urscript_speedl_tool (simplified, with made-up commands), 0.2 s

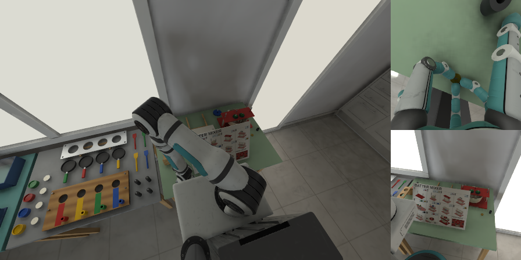R -58 996 235, 0 100 0, 100 0 -9, 17, tips 0 -16 131, 110 -36 132, 10 13 131, -10 13 131, -112 -37 130. Base. Camera 1794, 0 83 56, 100 0 0

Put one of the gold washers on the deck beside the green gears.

speedl(in_tool([0.004, -0.002, -0.028, 0.00, 0.00, 0.00]), a=5)
rq_move(252)
set_thumb([0.000, 0.011, -0.002])
set_index([-0.019, 0.004, 0.017])
set_middle([-0.008, -0.008, 0.001])
set_ring([0.004, -0.007, 0.001])
set_little([0.019, 0.005, 0.019])
set_base([0.000, 0.000, 0.00])
